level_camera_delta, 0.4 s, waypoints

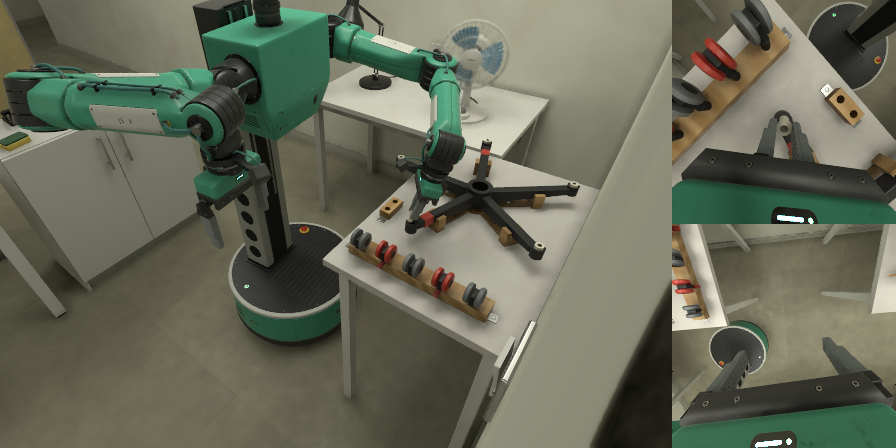R -190 476 557, 0 100 0, -54 0 -84, 110. L 189 712 854, -28 96 1, 4 0 100, 21. Base. Camera 820, -2 66 75, 100 4 0

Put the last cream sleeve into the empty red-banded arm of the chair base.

R499500500500500500500 L505509500499499494492 B500500500
